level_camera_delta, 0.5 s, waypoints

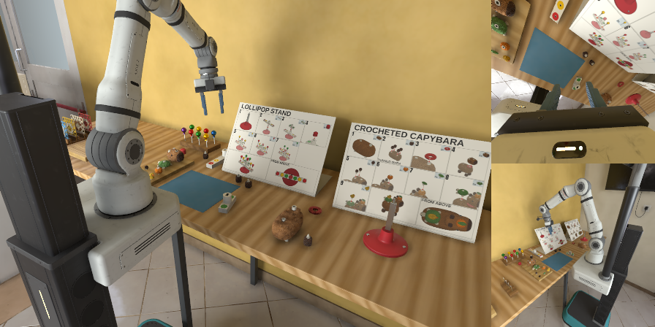R -119 346 1193, 11 97 -21, 99 -9 9, 50. Base. Camera 631, 0 43 91, 100 1 0

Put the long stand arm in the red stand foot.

R486619632475436496500 B500500500
